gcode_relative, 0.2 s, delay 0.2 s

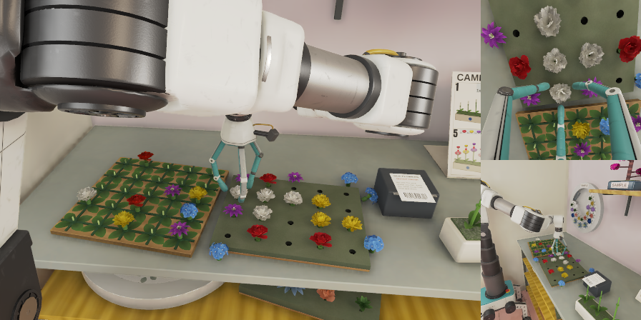R 524 -262 45, 0 0 -100, -71 70 0, 56, tips 0 -34 200, 30 17 199, -30 17 200. Base. Camera -250 -329 604, 85 7 -52, 9 -100 1

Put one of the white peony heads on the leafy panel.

G91 G1 X0.0 Y0.0 Z0.0 A0.0 B0.0 C0.0 S50.9
M100 (thumb) 0.0 2.1 0.0
M100 (index) -2.1 -1.1 0.1
M100 (middle) 3.6 -2.0 0.1
